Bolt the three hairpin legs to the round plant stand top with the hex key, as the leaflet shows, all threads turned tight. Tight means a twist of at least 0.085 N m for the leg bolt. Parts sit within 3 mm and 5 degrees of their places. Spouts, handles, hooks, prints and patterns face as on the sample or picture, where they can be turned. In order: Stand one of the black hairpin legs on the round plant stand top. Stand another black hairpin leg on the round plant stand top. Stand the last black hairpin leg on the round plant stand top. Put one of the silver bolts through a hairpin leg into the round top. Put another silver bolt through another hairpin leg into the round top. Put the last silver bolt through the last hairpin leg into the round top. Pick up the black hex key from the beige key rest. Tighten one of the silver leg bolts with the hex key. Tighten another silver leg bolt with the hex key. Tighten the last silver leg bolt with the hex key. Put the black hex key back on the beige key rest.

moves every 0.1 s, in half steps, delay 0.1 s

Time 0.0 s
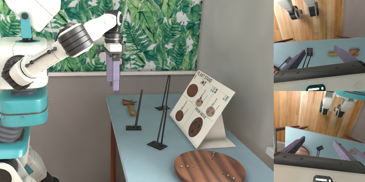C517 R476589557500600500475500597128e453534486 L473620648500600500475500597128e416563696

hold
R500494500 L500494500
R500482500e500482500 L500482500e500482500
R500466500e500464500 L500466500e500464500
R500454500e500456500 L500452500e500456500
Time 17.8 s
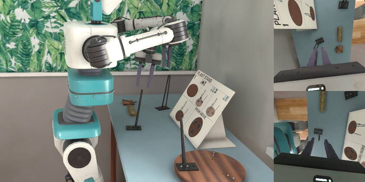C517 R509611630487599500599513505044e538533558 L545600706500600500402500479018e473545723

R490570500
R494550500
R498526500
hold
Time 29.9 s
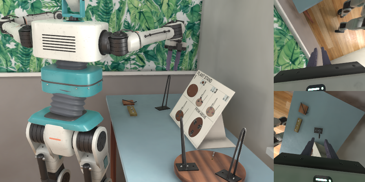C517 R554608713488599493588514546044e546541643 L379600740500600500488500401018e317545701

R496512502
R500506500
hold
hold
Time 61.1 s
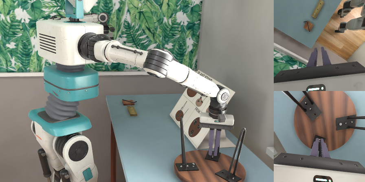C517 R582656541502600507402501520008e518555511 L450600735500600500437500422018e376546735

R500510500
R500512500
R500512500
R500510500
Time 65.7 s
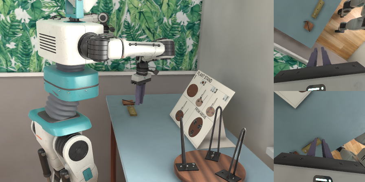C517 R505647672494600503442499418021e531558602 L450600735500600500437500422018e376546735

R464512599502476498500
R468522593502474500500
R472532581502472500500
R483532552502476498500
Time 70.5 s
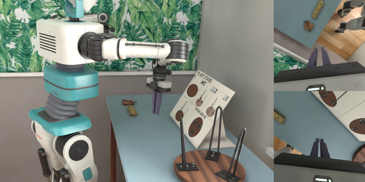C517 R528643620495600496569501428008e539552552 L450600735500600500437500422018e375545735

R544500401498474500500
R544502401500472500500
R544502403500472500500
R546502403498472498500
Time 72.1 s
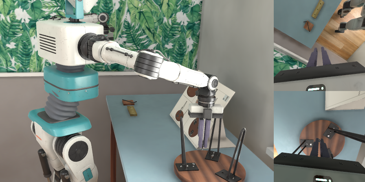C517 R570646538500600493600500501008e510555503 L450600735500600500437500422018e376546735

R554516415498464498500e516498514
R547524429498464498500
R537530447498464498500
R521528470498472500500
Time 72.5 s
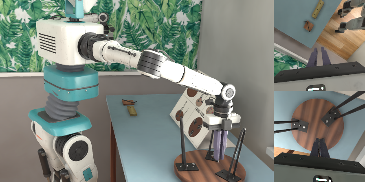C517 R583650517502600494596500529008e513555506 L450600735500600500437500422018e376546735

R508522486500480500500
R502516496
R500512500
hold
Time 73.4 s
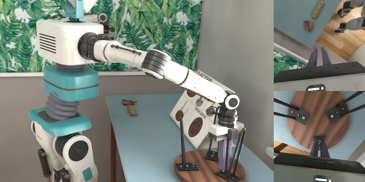C517 R586655513503600494590500543008e517555509 L450600735500600500437500422018e376546735

R496506500
R498508500
R500510500
R500512500
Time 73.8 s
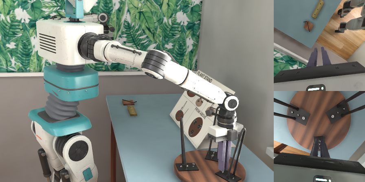C517 R585657513503600494590500543008e517555509 L450600735500600500437500422018e376546735

R500514500
R500512500
R500508500
hold
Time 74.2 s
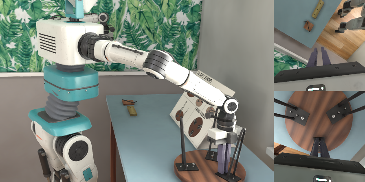C517 R585659513503600494590500543008e518556510 L450600735500600500437500422018e376546735

hold
R500502500500500502510
hold
hold
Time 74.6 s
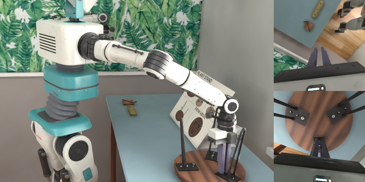C517 R585659513502600494590501543008e518556511 L449600735500600500437500422018e376546735

hold
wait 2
R500500500
hold
hold
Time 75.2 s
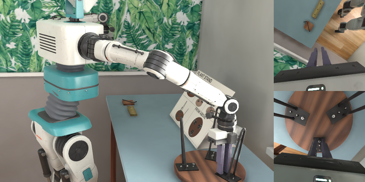C517 R585660513502600494590501543018e519556511 L450600735500600500437500422018e376546735

R500472502500494498506 L516522498
R498442508502488494500 L536546497
R488424522506480492500 L550566497
R479418538510470490500 L558578495
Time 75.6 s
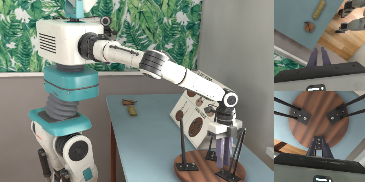C517 R585652514505600495587498549024e515555507 L455607735500600500437500422018e379547735

R471420553510466488500 L564584493
R465424563512466488500e435512461 L564584493500498498500e562522501
R463428567512468490500 L564584495
R461430569514466492500 L562582495
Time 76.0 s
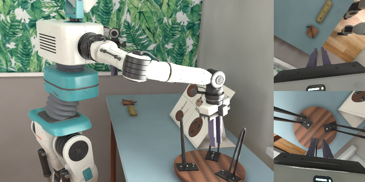C517 R578634526515599506572485568024e500556497 L468625733499600499438499422018e392553736

R459430571514466492500 L562584495
R457430573514466494500 L558586497502498498500
R455432573516466494500e478512492 L550588497
R455432571516466496500e484512494 L540586497
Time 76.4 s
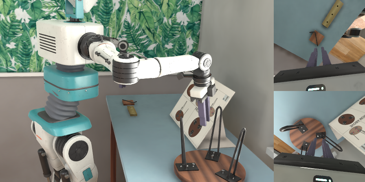C517 R569618541518596519551474582024e492557493 L481644732500600499439499421018e406561733

R455430571516466496500e492510498 L524570498
R457432571516466498500e500506500 L510548500
R463442559514472498500e504506502 L504526502
R473460543510480500500 L500514500
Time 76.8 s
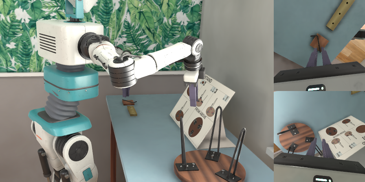C517 R560603556516593534528463588024e489559492 L485658732500600500439500421018e414568729

R486478524508488500500 L500506500
hold
hold
hold
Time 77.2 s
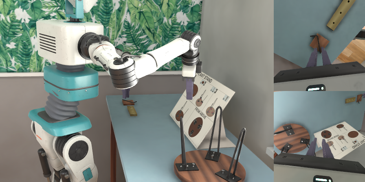C517 R557599561513591539521459589024e490560492 L486659732500600500439500421018e414569729

R500500500
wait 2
L500514500
L498528502
L496530500
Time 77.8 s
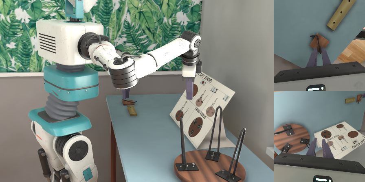C517 R557599561513591539521459589024e490560492 L485661732500600500439500421018e414570729

L498520500
L500512502
L500504502
hold
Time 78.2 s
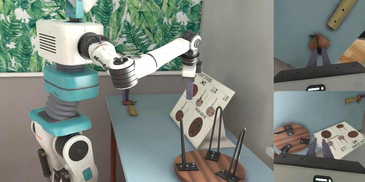C517 R557599560513591539521459589024e490560492 L485664732500600500439500421018e414572728

L500504502500500500482
hold
hold
hold
hold
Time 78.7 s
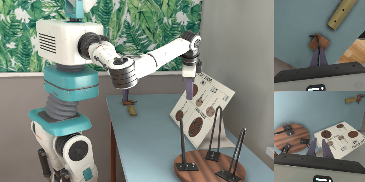C517 R557599561513591539521459589024e490560492 L485664732500600500439500421004e414572728

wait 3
R484496524502496500500 L500478498498502498500
R469494551504490500500 L500450492494504494500e478470516
R455490569506484500500 L499426474488508486500
R448488581510482500500 L497418452484514480500
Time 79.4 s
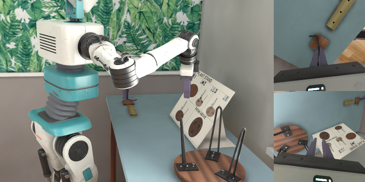C517 R554599566512591541518458589024e490560493 L485659731503600498437500422004e412569730

R442486587510482500500 L495420434480516478500
R442488589510480500500 L494428424478516480500
R442488587510480500500 L494432420478518480500
R442488587510480502500e536496517 L492432416476518480500
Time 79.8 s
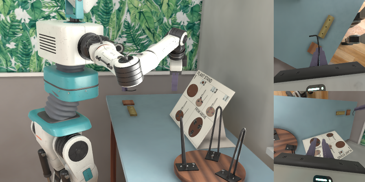C517 R541596584506588548506452587024e495558494 L484642718517597484429501429004e399565734

R442486587510480502500 L490432414476516482500
R444486587512482502500 L490434416476516482500
R442488587512482502500 L492436416476516482500
R440488587510480502500 L492434416476516484500
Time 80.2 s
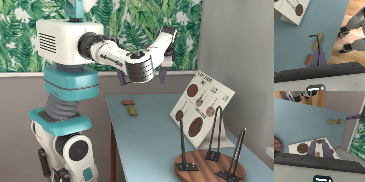C517 R528593604498584554494445584024e504556499 L483627700527590465421500439004e390563735

R442488587510480502500 L494430416474516485500
R442486585510480504500 L498430418474516485500
R442486585510482504500 L506432424478514486500e510496500
R442486585510482504500 L515434432480512490500
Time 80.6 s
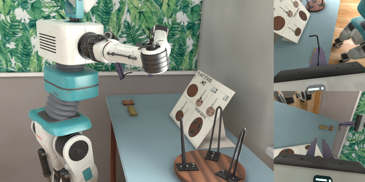C517 R515590623488580559482440578024e517550509 L481612681532578446414500449004e387564735

R442486585510480504500 L517450452488508494500
R444486587510480504500e552472579 L513468470
R444488585510482504500e544470585 L508482484
R446488579510484504500 L504490492
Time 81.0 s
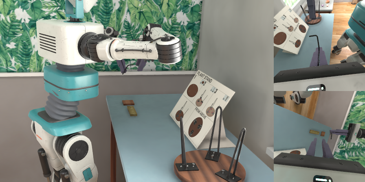C517 R502587642477575561473434570024e530545526 L485601670533571437411500454004e392562735

R459488561508486504500
R473492543506490502500
R484496524
R492498514502498500500
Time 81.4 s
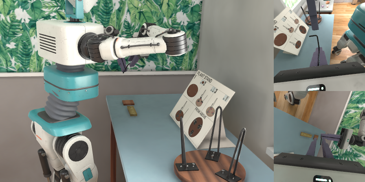C517 R492585655468572562468430564024e536541542 L485599669533571437411500454004e393562735

R496498506
hold
hold
hold
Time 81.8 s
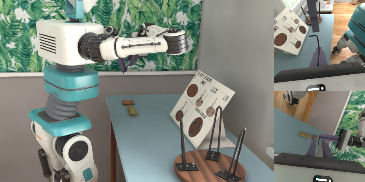C517 R491585657468571562467430563024e536541544 L485600669533571437411500454004e392562735

hold
R496512508
R492522518502500500500
R490522518
R492516512
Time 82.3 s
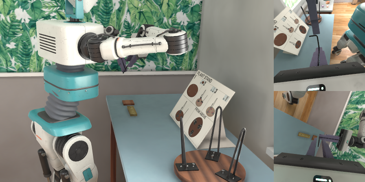C517 R490587659467571563467429562024e537542546 L485600669533571437411500454004e392562735

R496508506
hold
hold
R500500500500500500476
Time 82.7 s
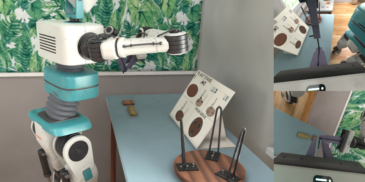C517 R489590661468570563467429562024e538542548 L485600669533571437411500454004e392562735

hold
hold
hold
hold
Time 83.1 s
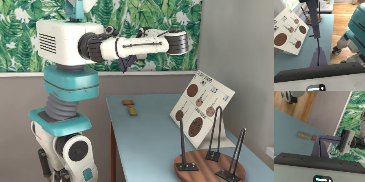C517 R489590661468571563467429562004e538542548 L485600669533571437411500454004e392562735

hold
hold
hold
L500500500500500500513
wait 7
R504506494 L492482516500500500507
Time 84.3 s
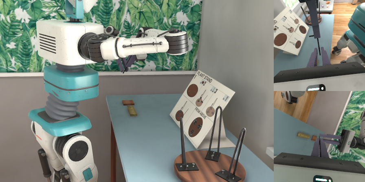C517 R489590661468570563467429562004e538542548 L485600669533571437411500454017e392562735

R510516484498502500500 L481464536
R521528466494510498500 L465460555
R535536445488518494500 L453468567500498500500
R547536427486522494500e475502432 L443488575
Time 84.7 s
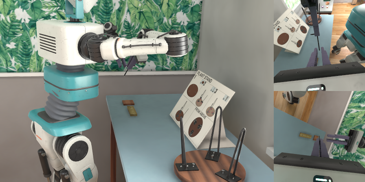C517 R492593657470572563469430565004e537544544 L481594676533571437411500454024e387560736

R556532417486522494500 L435510575e424492494
R560528413486520494500 L433520573
R560524411486518496500 L437522571500498502500
R560522409486518496500 L447520559
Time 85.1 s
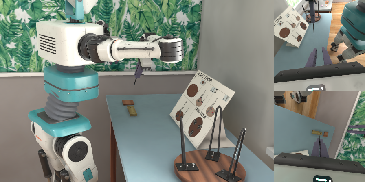C517 R502600642482578560476437574004e530547526 L469593691534571438412501453024e370558734

R560520409486518496500 L461516541
R562520409486518498500 L478510522
R562520411486518498500
R562518409486516498500 L500500500500500500500
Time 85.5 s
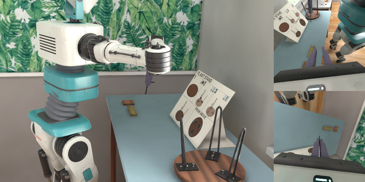C517 R515604622492584554486445583004e517553509 L459597702534571438412500452024e362558732

R562518409486516498500
R560518409486518500500
R560518409486518500500
R560518409488518500500 L502500500
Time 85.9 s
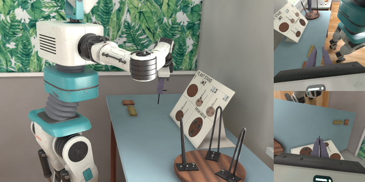C517 R529608602499589546497454589004e504556499 L458597702534571438412500452024e362558732

R560516409488518500500e464512483
R560516409486516500500e474510487
R560518411486516500500e482508492
R558520411486518502500
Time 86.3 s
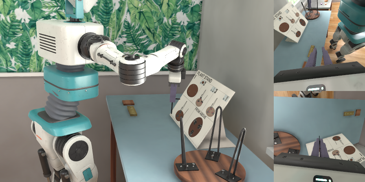C517 R542612582504592538509462592004e496558495 L458597702534571438412500452024e362558732

R560516409488518500500
R558516409488518502500
R558516409488518502500
R558518411486518502500e512500506
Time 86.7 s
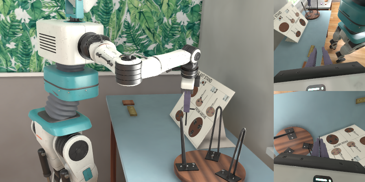C517 R557616560506596528524471593004e494558494 L458597702534571438412500452024e362557732

R558520409486518502500
R558520411488518502500
R558520411488518504500
R556522411486520504500
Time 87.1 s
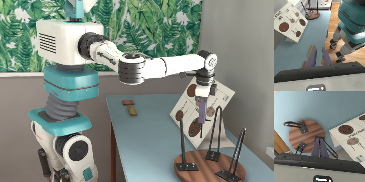C517 R569621540507598518537481591004e497557495 L458597702534571438412500452024e362557732

R556526411486520504500
R552534415484522506500
R547542425484524508500
R531540451486520506500
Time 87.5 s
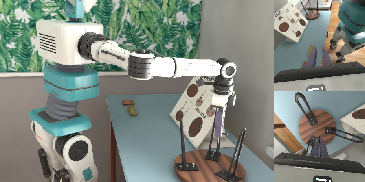C517 R580625522504599509549490586004e505554500 L458597702534571438412500452024e362557732

R514532476490514504500
R506522492494508500500
R502514500498504500500
R500506502
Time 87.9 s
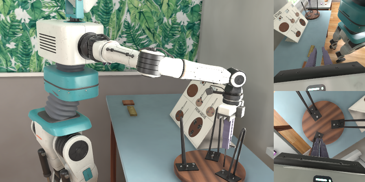C517 R586634513500600500561500579004e512554505 L458597702534571438412500452024e362557732

hold
hold
hold
hold
R500506500500516500500
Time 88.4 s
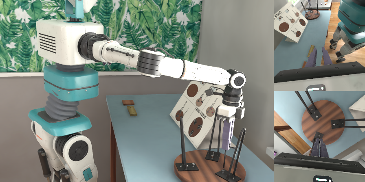C517 R586635513500600500562500579004e512554505 L458597702534571438412500452024e362557732

R498514500500530500500
R498514500500526500500
R500512500500516500500
R500512500500508500500
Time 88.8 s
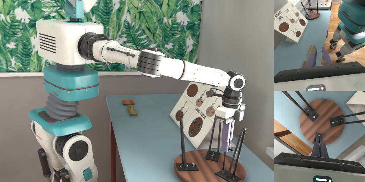C517 R585637513500600500572500570004e512554505 L458597702534571438412500452024e362557732

R500512500500506500500
R500506500500524500500
R500504500500548500500
R500504500500572500500
